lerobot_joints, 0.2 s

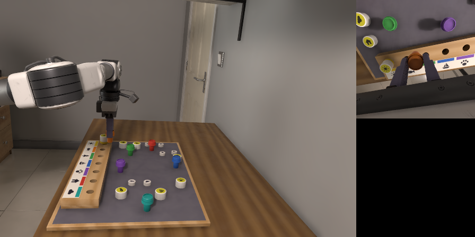R joints 52 103 -85 119 -77 88 -98, 653 67 121, 1 0 -100, -25 -97 0, 31. Torso joints 604. Base. Camera 478 -851 459, 41 87 -28, 91 -41 9
{"j1.pos": 51.8, "j2.pos": 103.2, "j3.pos": -84.9, "j4.pos": 119.5, "j5.pos": -76.6, "j6.pos": 87.9, "j7.pos": -97.6, "grip.pos": 28, "t1.pos": 603.6, "forward.pos": 0.0, "left.pos": 0.0, "turn_left.pos": 0.0}

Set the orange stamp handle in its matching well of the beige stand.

{"j1.pos": 48.2, "j2.pos": 103.8, "j3.pos": -84.8, "j4.pos": 121.2, "j5.pos": -76.0, "j6.pos": 87.2, "j7.pos": -92.4, "grip.pos": 0, "t1.pos": 603.6, "forward.pos": -0.1, "left.pos": 0.0, "turn_left.pos": 0.0}
